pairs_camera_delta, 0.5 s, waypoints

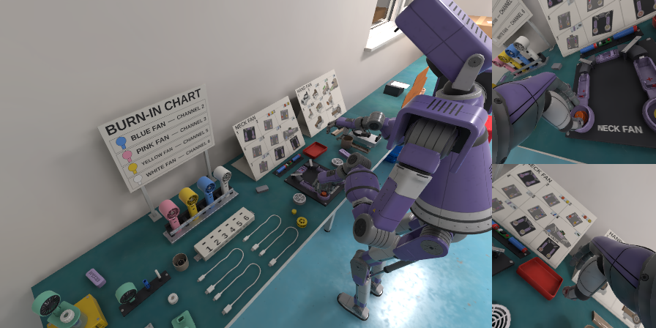R 466 -156 1343, -26 52 81, -76 -63 16, 45, tips 15 17 124, 24 77 125, 6 77 125, -10 40 66. L 354 118 1147, 5 76 65, 95 17 -27, 25, tips 15 -27 124, 24 -67 125, 6 -66 125, -10 -40 66. Base. Camera 899, -5 -76 -65

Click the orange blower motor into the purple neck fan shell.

R: position x=-1 y=+0 z=+0 rotation rx=+0.1 ry=-0.5 rz=-0.3 grip=+1 thumb thumb_x=+0 thumb_y=+0 thumb_z=+0 index index_x=+0 index_y=+0 index_z=+0 middle middle_x=+1 middle_y=+0 middle_z=+0 ring ring_x=+0 ring_y=+0 ring_z=+0 | L: position x=+0 y=+0 z=-1 rotation rx=+0.0 ry=-0.3 rz=+0.3 grip=-16 thumb thumb_x=+0 thumb_y=-9 thumb_z=+0 index index_x=+0 index_y=+9 index_z=+0 middle middle_x=+0 middle_y=+9 middle_z=+0 ring ring_x=+0 ring_y=-1 ring_z=-1 | base forward=+0 left=+0 turn_left=+0.0
